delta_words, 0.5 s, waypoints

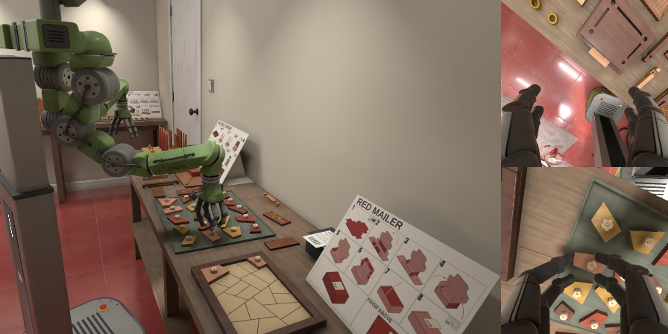R -116 565 1098, 1 100 -1, -75 1 67, 31, tips 18 -24 146, 18 23 146, -18 23 146, -18 -23 146. L -672 433 1843, 0 100 0, 90 0 -43, 126, tips 18 74 147, 18 -74 147, -18 -74 147, -18 74 147. Base. Camera 640, 1 30 95, 100 -4 0

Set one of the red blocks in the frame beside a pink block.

R left 23 down 18 away 103 tipaway 1 ccw 1t500500500i500499499m500500500r500500500 L down 1 B500500500
